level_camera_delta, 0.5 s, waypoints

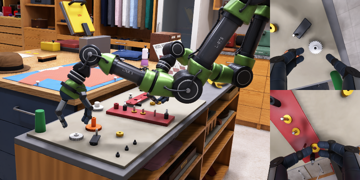R 120 403 1258, 1 100 0, 75 -1 66, 11, tips 0 -14 129, 12 14 131, -12 14 131. L -193 405 1013, 5 100 3, -85 6 -52, 56, tips 0 37 146, 12 -36 146, -12 -36 146. Base. Camera 480, 1 27 96, 100 -5 0

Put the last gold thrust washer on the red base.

R483508465499500501489t500503498i500499499m500498499 L500500500500500500501t500501500i500500500m500500500 B500500500
